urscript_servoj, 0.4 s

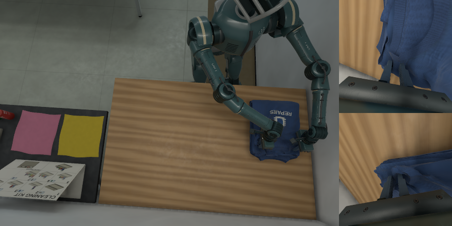R joints 87 -6 -101 40 -96 70 -23, 635 21 854, 28 -1 -96, -91 30 -27, 15. L joints 86 17 -101 36 96 -64 -88, 693 209 842, 27 -6 -96, -92 29 -27, 20. Torso joints 344. Base. Camera 590 -488 2018, -21 4 -98, 24 97 -1
servoj([1.5185, -0.1101, -1.7675, 0.6946, -1.6828, 1.2241, -0.4044]) # right
rq_move(221) # right
servoj([1.4989, 0.2903, -1.7645, 0.6274, 1.6705, -1.1136, -1.5343]) # left
rq_move(208) # left
set_torso([0.344])
set_base([0.000, 0.000, 0.0000])

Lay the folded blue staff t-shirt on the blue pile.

rq_move(208) # right
servoj([1.4978, 0.2900, -1.7645, 0.6266, 1.6713, -1.1135, -1.5349]) # left
rq_move(207) # left
